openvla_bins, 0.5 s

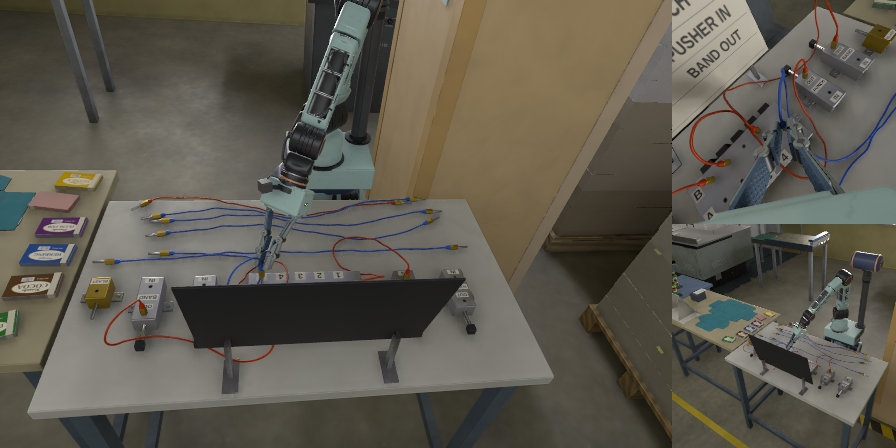R -160 80 1006, -35 92 16, -88 -38 29, 11. Base. Camera 1809, 9 -73 -68

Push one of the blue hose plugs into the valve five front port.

127 134 132 133 123 131 0 128 128 128
